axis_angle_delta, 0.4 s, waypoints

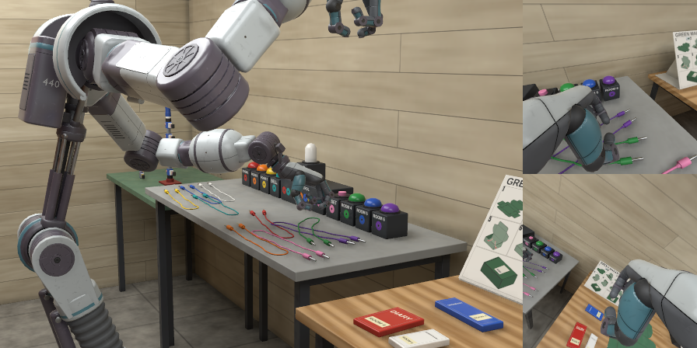R 453 -525 592, 0 0 -100, 100 0 0, 10, tips 24 37 133, 26 80 135, 9 54 93. L 687 -7 91, -1 -46 -89, -100 3 0, 10, tips 24 -37 133, 26 -80 135, 8 -55 93. Base. Camera -356 -1677 553, 45 88 -17, 89 -46 -1

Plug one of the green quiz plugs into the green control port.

right position: 0.0 0.0 0.0; rotation: -0.94 0.33 0.05 0.2; gripper: 0.9; thumb: 0.0 0.0 0.0; index: 0.0 0.0 0.0; middle: -0.1 0.0 0.0
left position: -3.5 -1.7 -5.4; rotation: -0.27 -0.64 0.72 0.3; gripper: 1.0; thumb: 0.0 0.0 0.0; index: 0.0 0.0 0.0; middle: 0.0 0.1 0.0
base: 0.0 0.0 0.0
